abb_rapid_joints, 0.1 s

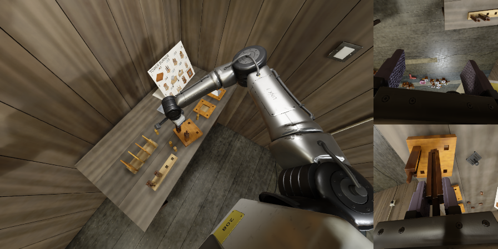R joints 89 38 -118 103 78 -69 -27, 493 -215 1035, 1 -13 -99, 100 9 0, 24. L joints 160 68 -127 115 123 -107 44, 352 380 1466, 0 0 -100, 0 -100 0, 94. Torso joints 524. Base. Head -40 63. Camera 208 -41 1653, 35 -29 -89, -65 -76 0
T_ROB_R: MoveAbsJ [88.9,38.2,-117.9,103.1,78.3,-69.2,-26.9], vmax, fine, tool0;
T_ROB_R: g_MoveTo 23.7;
T_ROB_L: MoveAbsJ [159.8,68.4,-126.9,115.1,123.1,-107.3,43.9], vmax, fine, tool0;
T_ROB_L: g_MoveTo 94.0;
Set_torso [523.6];
Set_base [0.0,0.0,0.0];
Set_head [-40.2,62.9];

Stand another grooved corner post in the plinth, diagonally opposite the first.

T_ROB_R: MoveAbsJ [89.3,42.1,-118.7,99.2,79.6,-67.8,-31.4], vmax, fine, tool0;
T_ROB_R: g_MoveTo 0.0;
T_ROB_L: MoveAbsJ [159.9,68.2,-126.8,114.9,123.2,-107.4,43.8], vmax, fine, tool0;
Set_torso [522.1];
Set_head [-40.1,62.9];
